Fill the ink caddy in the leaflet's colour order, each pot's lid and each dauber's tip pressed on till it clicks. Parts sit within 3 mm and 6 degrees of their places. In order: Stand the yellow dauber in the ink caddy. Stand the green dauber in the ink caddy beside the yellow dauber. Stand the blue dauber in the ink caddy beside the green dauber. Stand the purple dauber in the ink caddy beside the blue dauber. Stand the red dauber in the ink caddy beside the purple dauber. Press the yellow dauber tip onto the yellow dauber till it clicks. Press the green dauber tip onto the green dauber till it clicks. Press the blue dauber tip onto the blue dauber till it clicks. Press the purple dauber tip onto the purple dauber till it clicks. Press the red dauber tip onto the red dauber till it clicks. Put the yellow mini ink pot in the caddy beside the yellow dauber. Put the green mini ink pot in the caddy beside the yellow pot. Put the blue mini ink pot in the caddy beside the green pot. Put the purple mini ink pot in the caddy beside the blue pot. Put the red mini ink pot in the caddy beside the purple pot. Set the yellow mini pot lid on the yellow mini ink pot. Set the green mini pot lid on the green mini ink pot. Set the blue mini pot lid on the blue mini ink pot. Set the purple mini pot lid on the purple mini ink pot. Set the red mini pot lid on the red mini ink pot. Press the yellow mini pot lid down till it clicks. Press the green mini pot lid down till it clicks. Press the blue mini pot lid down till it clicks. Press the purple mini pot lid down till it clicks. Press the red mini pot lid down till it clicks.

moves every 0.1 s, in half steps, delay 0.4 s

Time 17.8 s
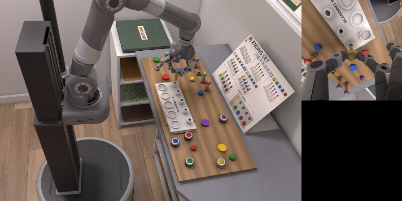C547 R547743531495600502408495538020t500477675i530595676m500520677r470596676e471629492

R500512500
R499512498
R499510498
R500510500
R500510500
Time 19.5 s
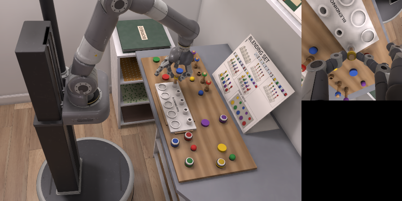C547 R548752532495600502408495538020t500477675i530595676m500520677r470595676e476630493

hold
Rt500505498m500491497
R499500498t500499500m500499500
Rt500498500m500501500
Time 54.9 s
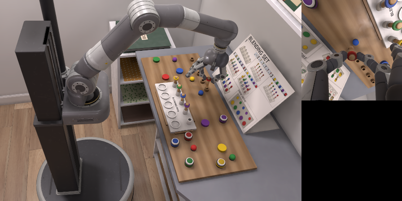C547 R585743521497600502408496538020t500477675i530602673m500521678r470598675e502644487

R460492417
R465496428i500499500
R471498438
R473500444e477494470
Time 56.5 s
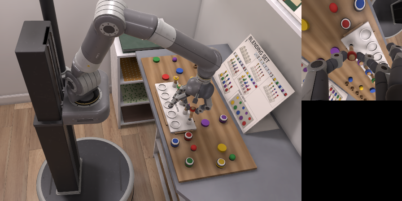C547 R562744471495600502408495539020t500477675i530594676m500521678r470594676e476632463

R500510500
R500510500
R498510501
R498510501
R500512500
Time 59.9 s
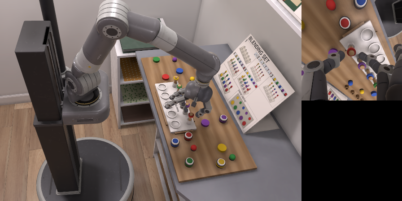C547 R562748473496600502408495539035t500470676i530611667m500528678r470613666e478633462

R512502601500516500500
R512506601500514500500
R514510600502514499500
R514514600502516499500
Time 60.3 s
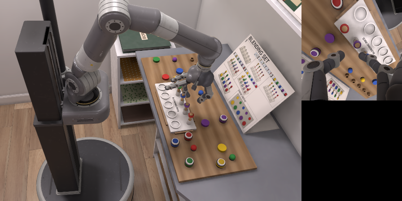C547 R565742490496600502412496547035t500470676i530624658m500528678r470624658e479633468

R513516598502516499500
R514518595501514497500
R514524595499514498500
R511528593500514500500
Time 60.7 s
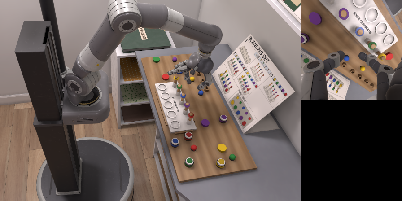C547 R567743513496600502418496558035t500470676i530624657m500528678r470624657e487636474

R511534582502512499500
R509536565501510497500
R505532539
R502526516502502499500
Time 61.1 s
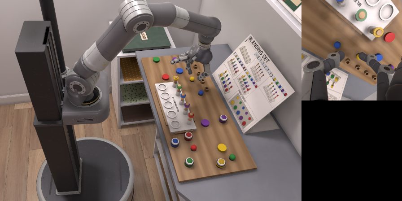C547 R570747534497600502426496567035t500470676i530624657m500528678r470624657e497641482

R501516502
hold
hold
R500498500
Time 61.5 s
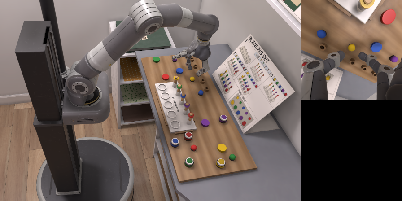C547 R572755549497600502431496572035t500470676i530624657m500528678r470624657e504647489

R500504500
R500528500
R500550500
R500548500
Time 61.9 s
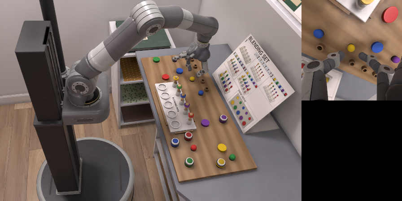C547 R572757549497600503431496573035t500470676i530624657m500528678r470624657e505647489

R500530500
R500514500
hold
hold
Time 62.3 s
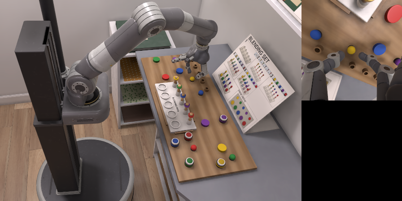C547 R572763549497600503431496573035t500470676i530624657m500528678r470624657e507649489

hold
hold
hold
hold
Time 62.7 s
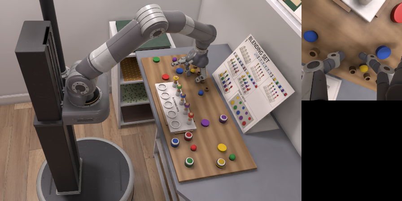C547 R573767549497600503431496573035t500470676i530624657m500528678r470624657e509651490

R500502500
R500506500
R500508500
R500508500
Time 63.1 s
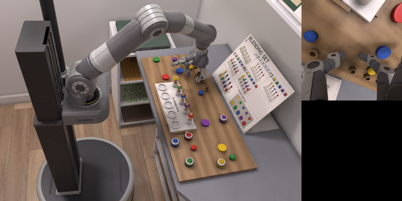C547 R573767549497600503431496573035t500470676i530624657m500528678r470624657e509651490

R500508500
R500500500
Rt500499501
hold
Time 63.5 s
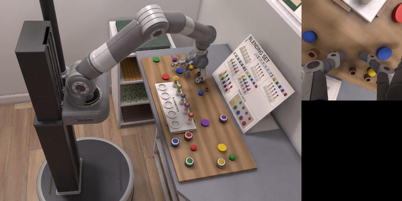C547 R573768549497600503431496573035t500470675i530624657m500528678r470624657e509651490

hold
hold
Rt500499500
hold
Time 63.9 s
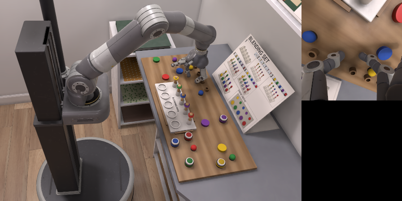C547 R573768549497600503431496573035t500470676i530624657m500528678r470624657e509651490

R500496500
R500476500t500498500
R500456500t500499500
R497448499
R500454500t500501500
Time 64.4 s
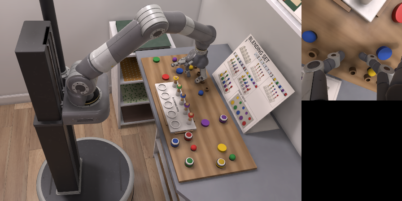C547 R573768549497600503431496573035t500470676i530624657m500528678r470624657e509651490

R500474500
R500492500
hold
hold
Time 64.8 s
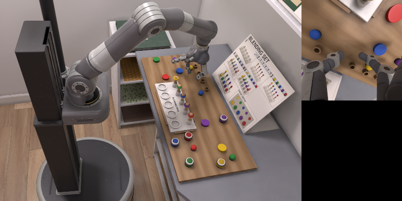C547 R572760549497600503431496573036t500469676i530624657m500528678r470624657e506648489

R499488503
R500476511500502500500
R500470532500508500500
R502474553500514500500
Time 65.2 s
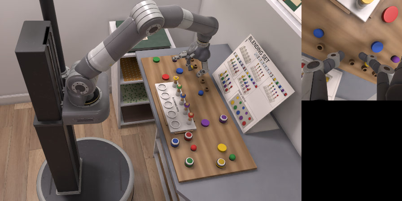C547 R573757549497600503431496573035t500469676i530624657m500528678r470624657e505647489

R501486573500516500500
R500498582500518500500
R501514577500518500500
R501524562500516500500
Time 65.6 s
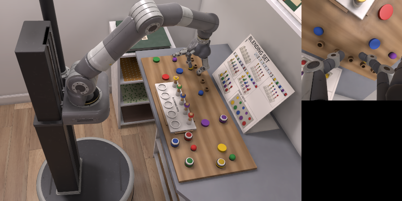C547 R573752552497600503433496574035t500469676i530624657m500528678r470624657e504647491

R501528536
R501524513501504497500
R501514502
R500502500500500500500
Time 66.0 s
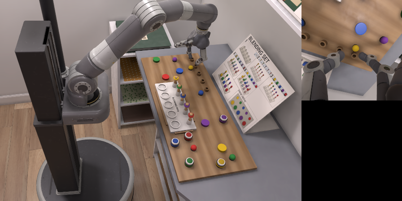C547 R573752569497600503444496583035t500469676i530624657m500528678r470624657e508651501

hold
R500500500
R499504498
R497516493
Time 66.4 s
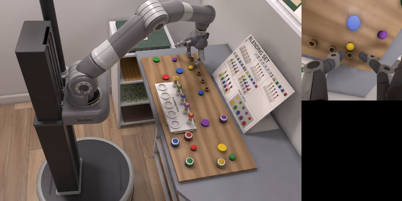C547 R573757574498600503448496585035t500470676i530624657m500528678r470624657e510654505

R496530489
R496536491
R499536496
R502530499
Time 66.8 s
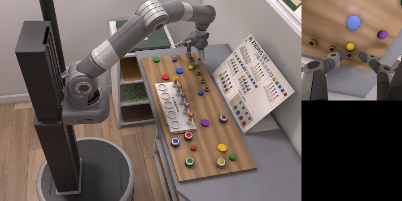C547 R573757574498600503448496585035t500470676i530624657m500528678r470624657e510654505

R500522500
R500510500
R500502500
hold
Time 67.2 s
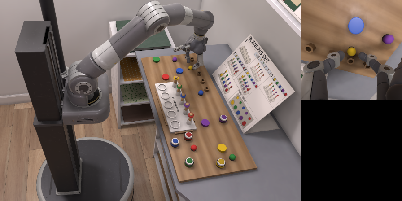C547 R572764572498600503448496585035t500470676i530624657m500528678r470624657e511656504

hold
R500502500t500505500m500495500
R500506500
Rm500495500
Rt500505500m500495500
Rt500505500m500495500
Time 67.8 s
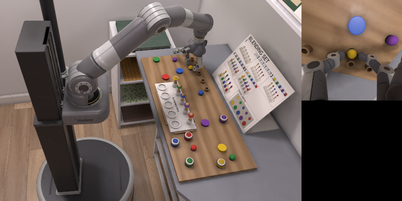C547 R572767572498600503448496585035t500470676i530624657m500528678r470624657e512657505

Rm500495500
Rt500501500m500497499
Rt500504498i500497502m500492497r500497503
Rt500508497i500493506m500487495r500493506
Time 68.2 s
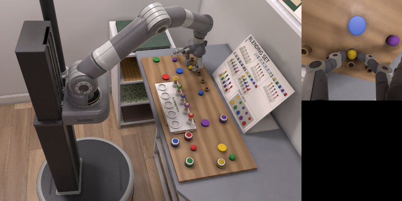C547 R572768572498600503448496585025t500474676i530624657m500523678r470624657e513657505

R499498498t500509496i500493506m500486494
R499490498t500510497i500492506m500485495r500492506
R497478499i500492506r500492506
R497464497i500492506m500486495r500492506
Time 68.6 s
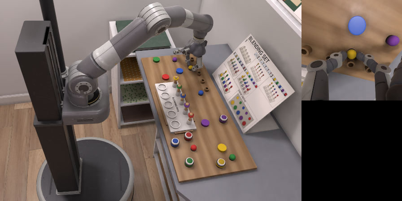C547 R572768572498600503448496585022t500476676i530624658m500521678r470624657e512657505

R494450491500498500500i500492505r500492505
R486436475500496500500i500492505r500492505
R476428460500494500500i500492505r500492505
R468432446500492500500i500492505r500492505
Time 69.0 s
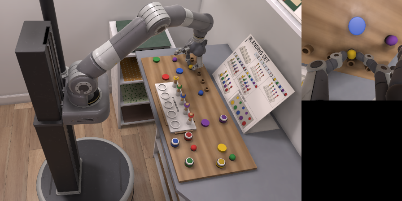C547 R572766572498600503448496585020t500477675i530614665m500520678r470615665e512656504

R462444438501490502500
R458456433501490502500
R457462429498490501500
R453468426498490501500
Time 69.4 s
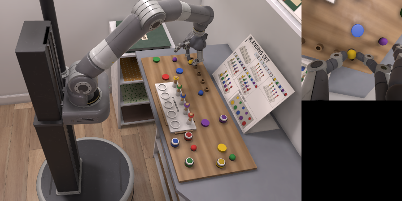C547 R569752567498600503446496584020t500477676i530605671m500520678r470606671e505648499

R453474424499490503500
R455482425499490503500
R459492430499490503500
R468504446499492503500
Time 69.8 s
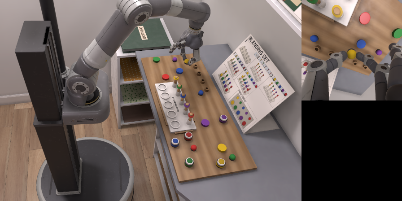C547 R560742553499600504439496579020t500477676i530599675m500520678r470600674e491637490

R476512462498494501500
R488514481
R498510494
R502506499
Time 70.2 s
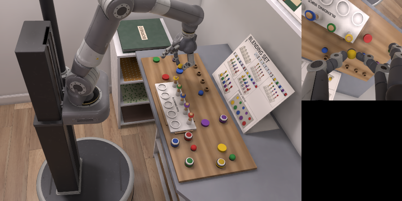C547 R551738537498600503433496574020t500477676i530599675m500520678r470600675e476630485

hold
hold
R498516501
R498530501
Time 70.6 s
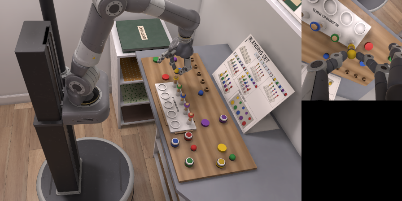C547 R547740531498600503431496573020t500477676i530599675m500520678r470600675e472629484

R501530502
R500522500
R500518500
R500516500
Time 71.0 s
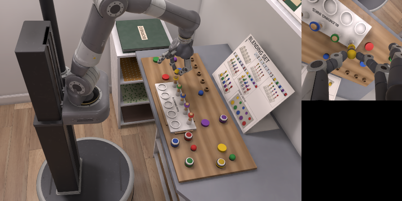C547 R547742532498600503431496573020t500477676i530599675m500520678r470600675e473629484

hold
R499506498
hold
hold
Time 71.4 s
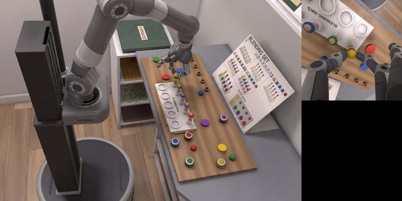C547 R547747532497600503431496573020t500477676i530599675m500520678r470600675e476630484

R499508498t500513495i500501499m500481493r500500499
R499512498t500523490i500503498m500467484r500502498
R499518498t500532484i500502498m500454474r500501499
R499522498501500502500i500499500m500454473r500497501
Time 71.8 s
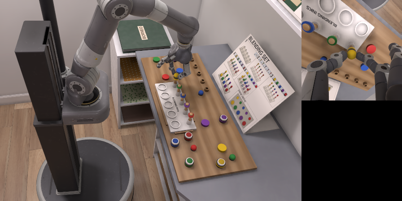C547 R547748532498600503431496573020t500477676i530599675m500520677r470600675e477630484

R499526498i500497501
R497528499i500495502r500495502
R497526499m500453473
R497524499
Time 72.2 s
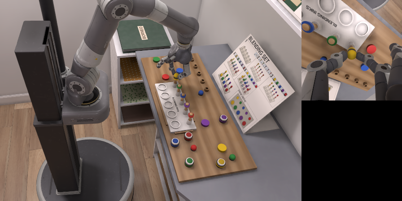C547 R548749532498600503431497573018t500478675i530601674m500520677r470601673e477630484

hold
hold
R497510499t500523490i500499501m500463482
R497496499t500508498i500499500m500486496
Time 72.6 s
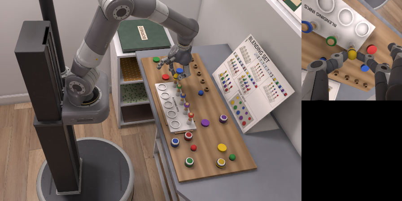C547 R548750532498600503431496573018t500479674i530597675m500521677r470596675e478631483

R499496498t500499500i500501500m500500501
R499498498t500498500i500501500m500502500
Rt500497499m500502499
R500498500t500497499m500503499
R500484500t500494500i500513492m500505500r500513493
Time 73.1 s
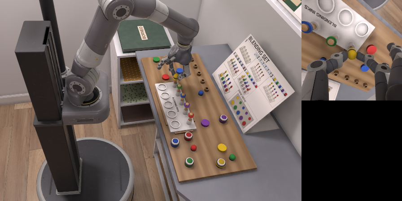C547 R547749532497600503431496573019t500478674i530595676m500521677r470596675e478631483

R501468497t500494501i500520488r500517491
R510456481500506500500i500520487r500521487
R523452461500512500500i500515490r500518488
R536464434500516500500t500499501i500510492r500512491
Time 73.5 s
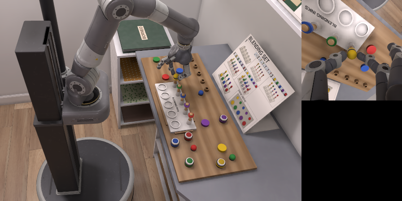C547 R547749532497600503431496573025t500475674i530597676m500524677r470596675e477630483

R549478416500520500500i500507494r500508494
R552490408500524500500
R553496406500526500500i500505496r500503497
R552500408500524500500i500505496e526512468
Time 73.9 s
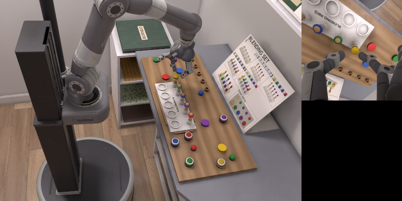C547 R550740527497600503435496576034t500470675i530617663m500528678r470616664e473629483

R552504408498524501500e532516466
R553506406498524501500r500504497
R552506408499524498500
R551508407499524498500r500503497
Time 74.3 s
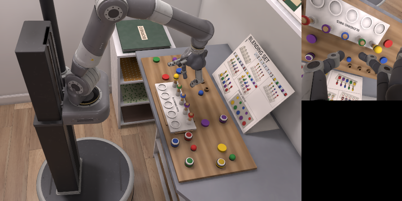C547 R561737508498600504449495586035t500470676i530621661m500528678r470623659e475630478

R549510407500524500500r500501499
R552514408500524500500
R553514410497524499500
R551516411497524499500
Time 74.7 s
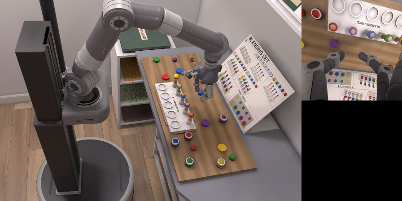C547 R572738488498600504465495594035t500470676i530623658m500528678r470624658e482633471

R550518409499524498500
R552522408499522498500
R552524408499522498500
R549528412500524500500
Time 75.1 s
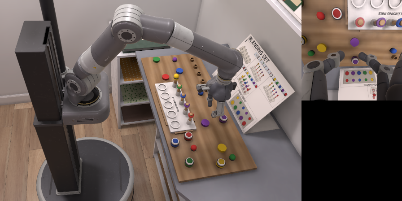C547 R584741467499600505483495598035t500470676i530623658m500528678r470625656e491640464

R548530414499522498500
R543536425497518499500
R535538441497516499500
R521536466499510498500
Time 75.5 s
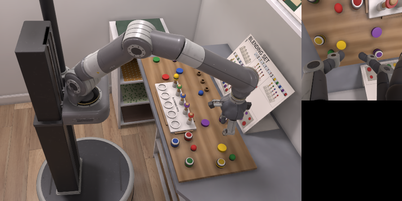C547 R595745447500600505501495600035t500470676i530623658m500528678r470625657e501649456

R509528484499504498500
R503514497
R501504502
hold
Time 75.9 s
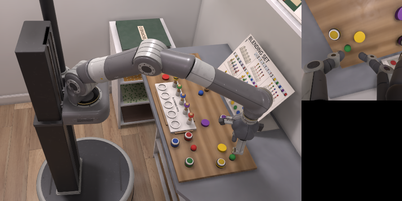C547 R605753430500600504516496599035t500470676i530623658m500528678r470625657e511662450

hold
R500528500
R500556500
R500554500
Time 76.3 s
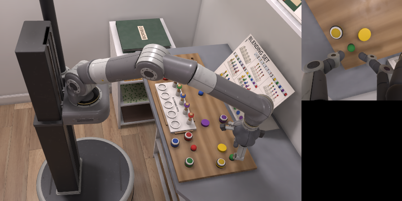C547 R606757428500600504518496598035t500470676i530623658m500528678r470625657e512664449

R500532500
R500512500
hold
hold
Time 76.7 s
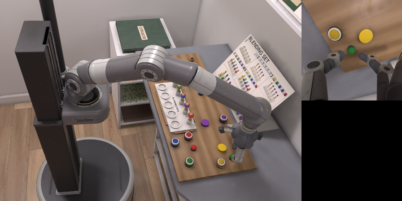C547 R606763428501600504518496598035t500470676i530623658m500528678r470625657e513666448

hold
R500502500t500504500m500497500
R500506500t500505500m500496500
Rt500505500
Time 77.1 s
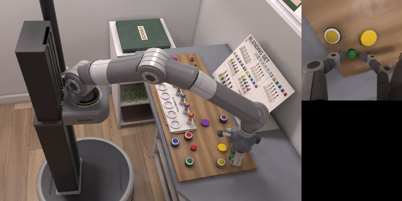C547 R606767428501600504518496598035t500470676i530623658m500528678r470625657e514667448

Rt500505500m500496500
Rt500505500m500496500
Rt500505500m500496500
Rt500505500m500496500
Rt500503499i500501499m500496499r500498501
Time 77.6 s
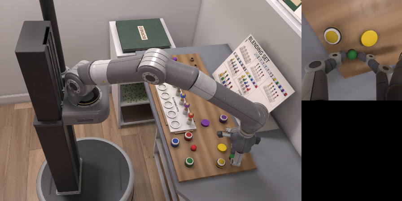C547 R606768428501600504518496598027t500474676i530623658m500524678r470625657e514668448

Rt500506497i500497502m500490496r500493506
R501500502t500509496i500493506m500485494r500493506
R500490500i500491507r500492506
R498476501t500509497i500493505r500492506
R495460509500498500500i500494504r500492506
R488448520500494500500i500493505m500486495r500492505
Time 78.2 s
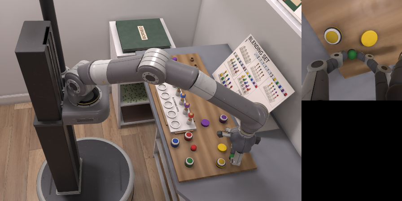C547 R606768428501600504518496598021t500477676i530622659m500522678r470623658e514668448

R476440542500488500500i500492505r500492505
R462440560500482500500r500492505
R454446574500478500500i500498501r500492505
R450456580501476502500i500497501r500492505
